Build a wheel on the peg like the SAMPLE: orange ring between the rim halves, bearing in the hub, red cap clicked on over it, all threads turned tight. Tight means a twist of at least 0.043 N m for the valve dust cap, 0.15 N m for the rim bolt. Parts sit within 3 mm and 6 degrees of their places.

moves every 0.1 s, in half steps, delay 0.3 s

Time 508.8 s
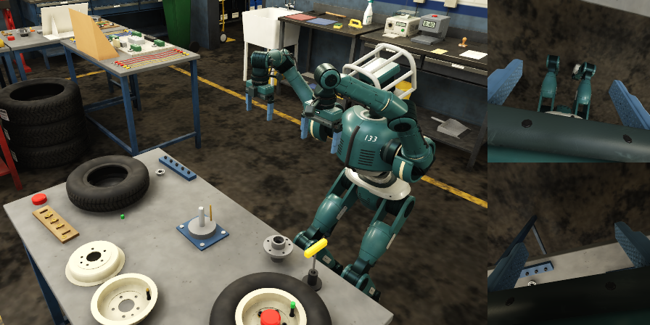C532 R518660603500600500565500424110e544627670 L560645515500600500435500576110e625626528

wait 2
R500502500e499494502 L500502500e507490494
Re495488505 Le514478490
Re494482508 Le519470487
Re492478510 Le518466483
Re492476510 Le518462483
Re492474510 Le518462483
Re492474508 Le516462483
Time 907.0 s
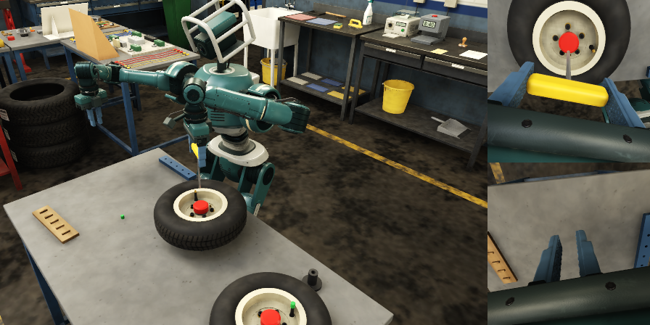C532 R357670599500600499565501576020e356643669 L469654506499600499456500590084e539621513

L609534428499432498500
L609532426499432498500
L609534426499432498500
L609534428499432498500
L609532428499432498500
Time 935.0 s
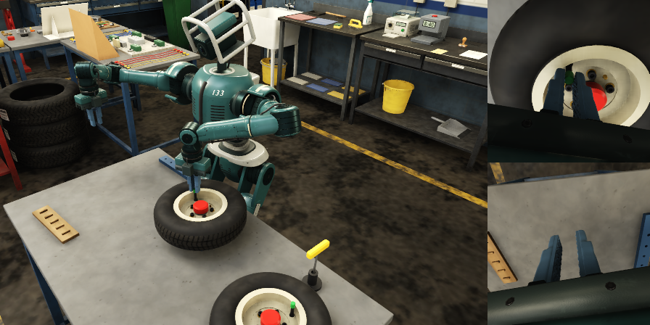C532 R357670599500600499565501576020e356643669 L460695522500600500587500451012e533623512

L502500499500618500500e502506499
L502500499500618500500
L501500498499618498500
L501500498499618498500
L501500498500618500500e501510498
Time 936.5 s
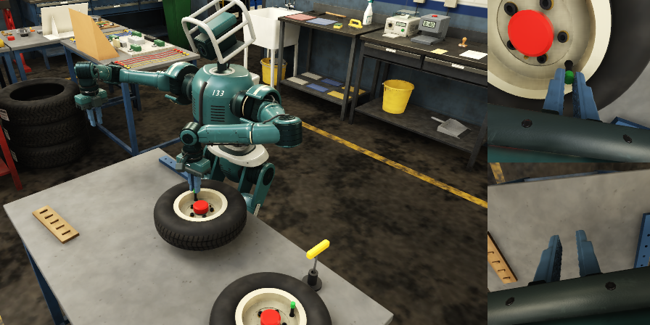C532 R357670599500600499565501576020e356644669 L461695523499600500424500565012e535631510

L499502498500568500500
L499500498500526500500
hold
hold
hold
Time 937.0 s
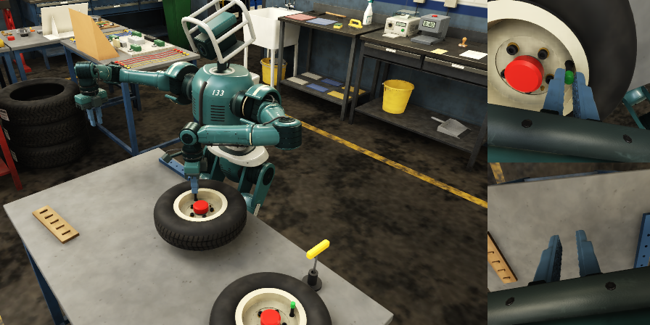C532 R357670599500600499565501576020e356643669 L461695522500600500500500600012e535633509

L499500498498500501506
hold
hold
hold
L500500500500492500500
L500500500500452500500
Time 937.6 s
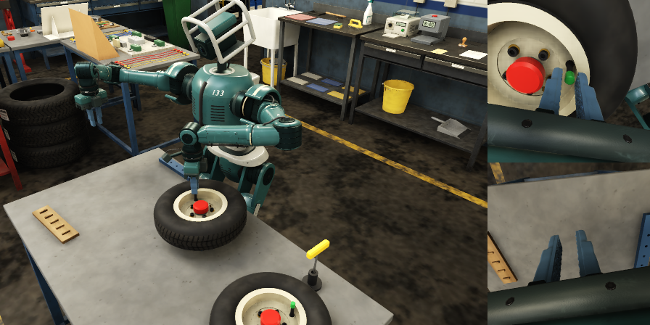C532 R357670599500600499565500576020e356644669 L461695522500600499501501600018e535633509

L500500500500410500500
L498500501501390502500e499490502
L498500501501386502500
L501500502500386500500
L502500499500386500500e501490502
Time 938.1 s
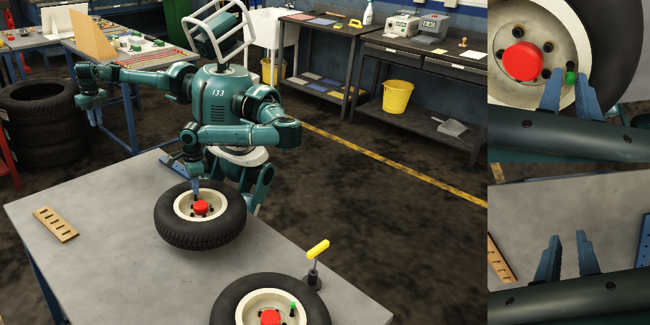C532 R357670599500600499565501576020e356644669 L461695522500600499457501590018e534633509

L500500500501386502500
L500500500501386502500
L500500500500386500500e501490502
L500500500500386500500
L500500500500386500500
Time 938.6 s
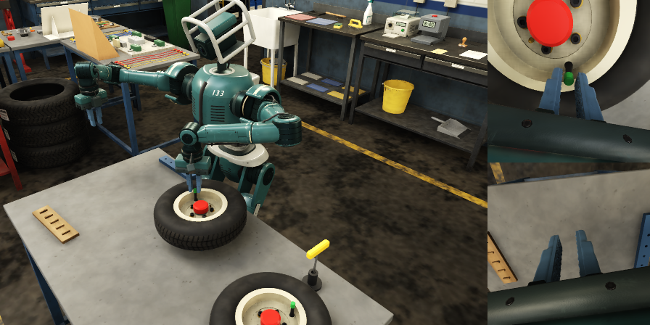C532 R357670599500600499565501576020e356644669 L461695522500600500400500505018e534630510

L500500500500388500500e501490502
L500500500500386500500
L500500500501386502500
L500500500501386502500e499492502
L500500500500386500500
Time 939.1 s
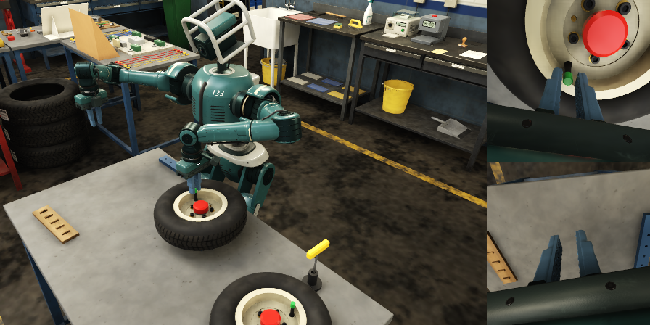C532 R357670599500600499565500576020e356644669 L461695522500600500447500415018e534628510

L500500500500386500500
L500500500500386500500e497486505
L500500500500386500500
L500500500500386500500
L500500500500388500500
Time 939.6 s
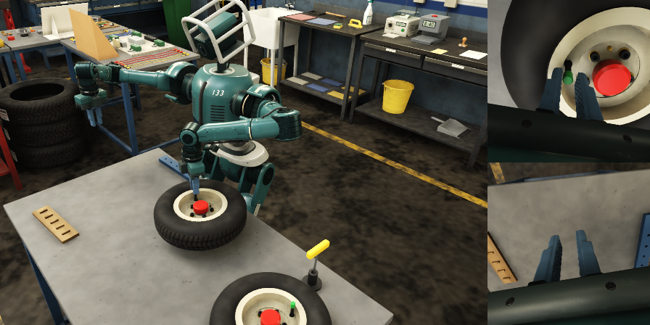C532 R357670599500600499565500576020e356643669 L461695522500600500550500413018e534626511

L500500500500386500500e495482505
L500500500500386500500
L501500502500394500491
L501500502500434500500
L500500500500476500500
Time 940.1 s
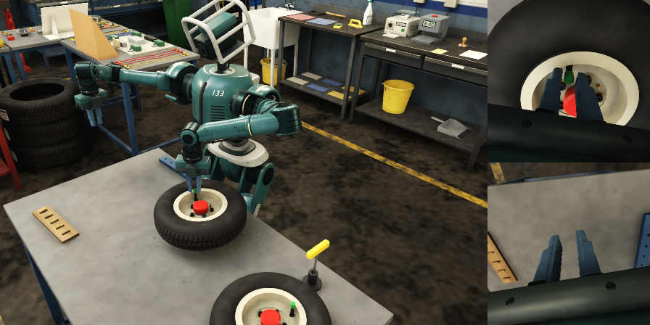C532 R357670599500600499565501576020e356644669 L461695522500600500600500502018e533622512

hold
L500500500500508500500
L500500500500548500500
L500500500500588500500
L500500500500606500500e501508498
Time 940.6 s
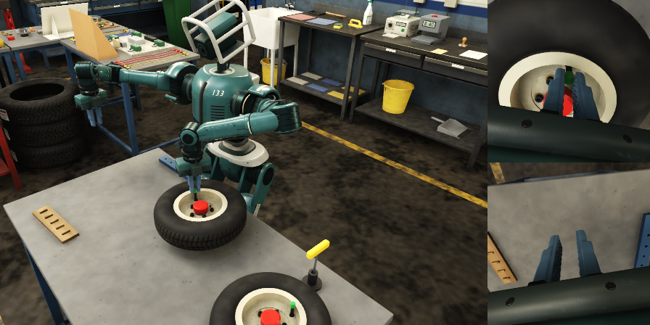C532 R357670599500600499565501576020e356644669 L461695522500600500591500541012e533621512

L500500500500610500500
L500500500499612498500
L500500500500610500500e501510498
L500500500500610500500
L500500500500612500500
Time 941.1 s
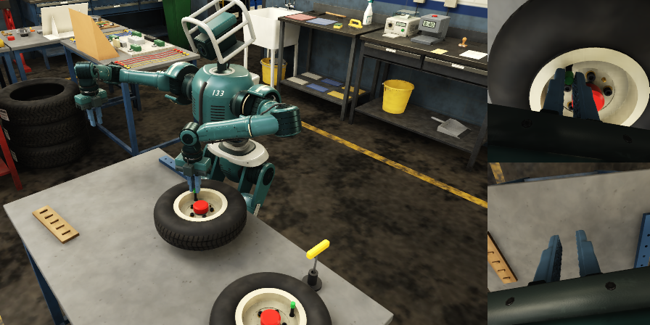C532 R357670599500600499565500576020e356644669 L461695522500600500591500458012e533623512

L500500500500610500500e501508498
L499500498500610500500
L501500498500610500500
L501500498500606500500e502504499
L500500500500472500500
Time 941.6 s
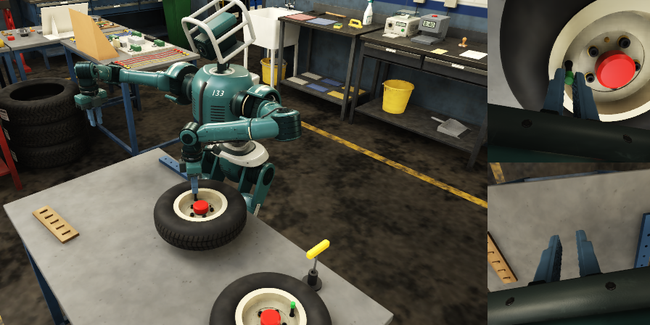C532 R357670599500600499565501576020e356644669 L460695522500600500510500400012e534626511

hold
hold
hold
hold
L500500500500520500500
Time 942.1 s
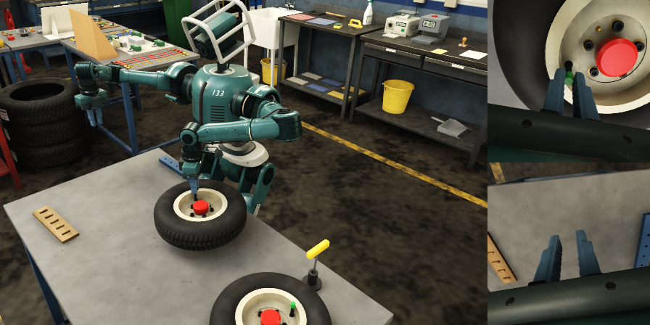C532 R357670599500600499565501576020e356644669 L461695522500600500491500400012e534627511

L500500500500540500500
L500500500500556500500
L500500500500564500500
L500500500500558500500
L500500500500546500500
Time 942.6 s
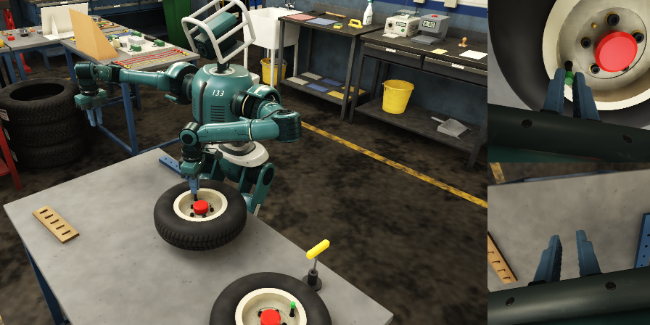C532 R357670599500600499565500576020e356644669 L461695522500600500472500404012e534627511

L500500500500526500500
hold
hold
L500500500500500500507
hold
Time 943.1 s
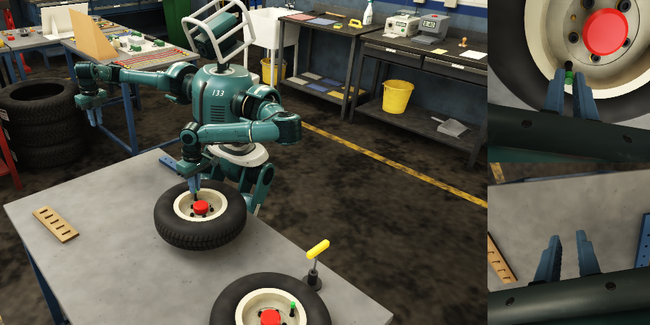C532 R357670599500600499565501576020e356644669 L461695522500600500436500423012e534629510

hold
hold
L500496500
L500478500
L500454500500500500540
L500426500500500500540e505466511
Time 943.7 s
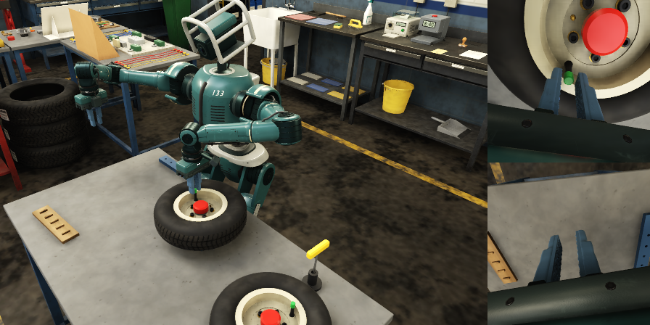C532 R357670599500600499565501576020e356644669 L461695522500600500436500423018e534629510

L500408500500500500540
L498422501500500500533
L500448500
L499474498
L500492500
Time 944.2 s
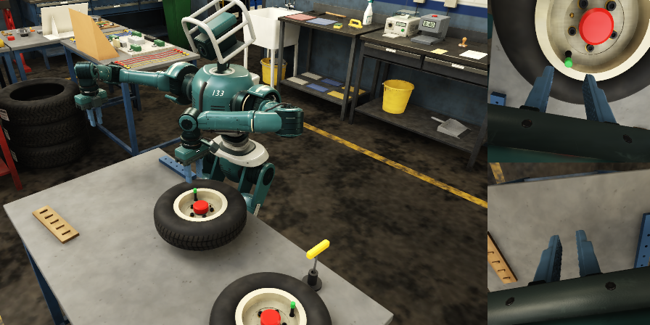C532 R357670599500600499565500576020e356644669 L460680522499600500436499423042e536623512

hold
hold
hold
hold
hold
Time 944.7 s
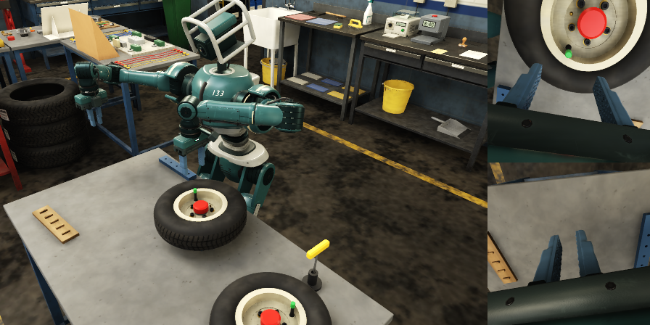C532 R357670599500600499565501576020e356644669 L460673522500600500436500423066e535620513

hold
hold
hold
hold
hold
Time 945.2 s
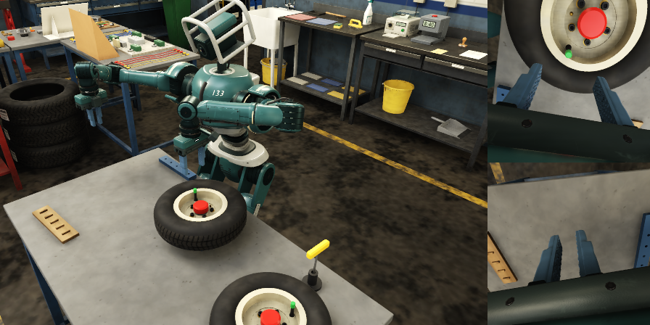C532 R357670599500600499565501576020e356644669 L460673522500600500436500423066e535621513

done
